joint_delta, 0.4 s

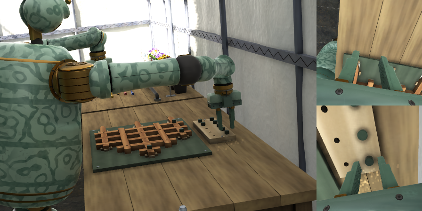R joints 102 30 -100 57 -114 96 -61, 651 -268 38, 1 0 -100, 86 -52 1, 31. L joints 111 55 -90 99 136 -118 -38, 523 303 158, 0 0 -100, 85 -53 0, 37. Torso joints 236. Base. Camera -567 -1386 515, 62 75 -23, 75 -65 -10

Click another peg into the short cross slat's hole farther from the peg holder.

R483501503503496478512494 B500500500
